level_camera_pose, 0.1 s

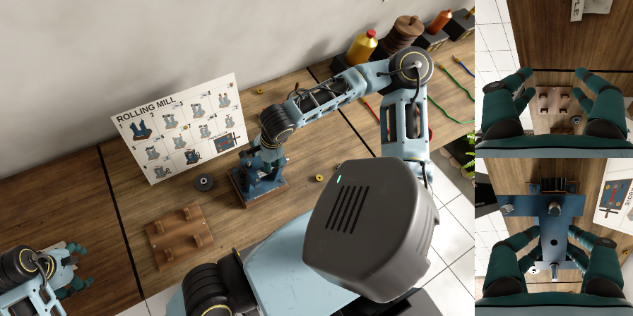R 108 700 306, 0 100 2, -44 -2 90, 35, tips 19 -25 130, 19 26 131, -19 26 131, -19 -25 131. L -386 714 -5, 0 100 0, -44 0 90, 61, tips 19 39 131, 19 -39 131, -19 -39 131, -19 39 131. Base. Camera 915, 3 91 40, 100 -4 0
R527675326500600502456498590035t500500500i500500500m500500500r500500500 L403679249500600500456500590061t500500500i500500500m500500500r500500500 B500500500

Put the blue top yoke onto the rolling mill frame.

R527675326500600501456499590040t500496500i500504500m500504500r500496500 L403679249500600500456500590062m500500499
